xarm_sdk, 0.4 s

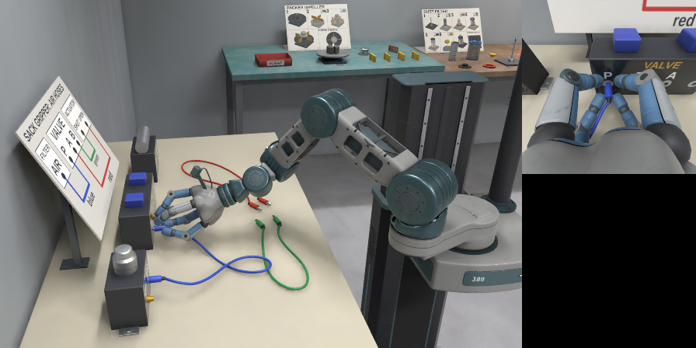R -146 -699 61, 0 -93 -37, -71 26 -66, 29, tips 0 -26 157, 25 0 157, 0 23 156, -23 0 156. Base. Camera 970 -612 747, -88 13 -45, 15 99 0
arm.set_servo_cartesian([-146.3, -698.8, 61.4, -119.4, -41.1, -159.5])
arm.set_gripper_position(156)
arm.move_thumb(0.0, -25.9, 157.2)
arm.move_index(25.3, 0.0, 157.4)
arm.move_middle(0.0, 22.5, 155.8)
arm.move_ring(-22.9, 0.0, 156.1)
base.move(0.0, 0.0, 0.0)

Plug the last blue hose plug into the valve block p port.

arm.set_servo_cartesian([-146.5, -695.6, 60.4, -119.4, -41.1, -159.4])
arm.set_gripper_position(179)
arm.move_thumb(0.0, -26.6, 157.2)
arm.move_index(26.5, 0.0, 157.4)
arm.move_middle(0.0, 26.6, 156.8)
arm.move_ring(-26.0, 0.0, 155.1)
